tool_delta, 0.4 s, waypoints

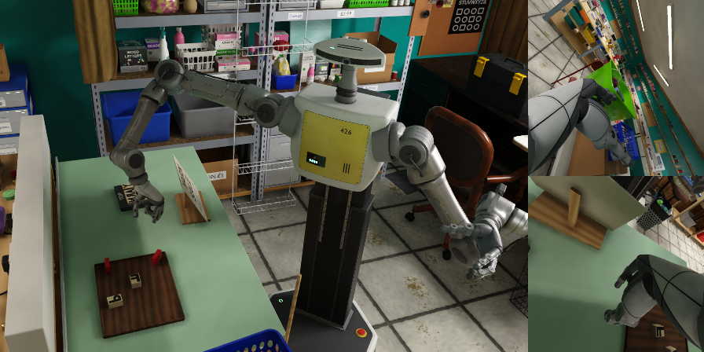R -359 1104 1445, -32 94 -10, 95 32 -3, 31, tips 13 18 134, 16 83 135, 7 47 80, -11 44 71. L 495 731 896, -92 -12 -37, -33 -24 91, 104, tips 9 10 133, 25 -112 135, 6 -113 135, -11 -113 131. Base. Camera 1199, 3 53 85, 100 -6 0

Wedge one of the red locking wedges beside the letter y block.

R382561513470470530499t500500500i500500500m499500500r500500499 L500500500500500500500 B500500500
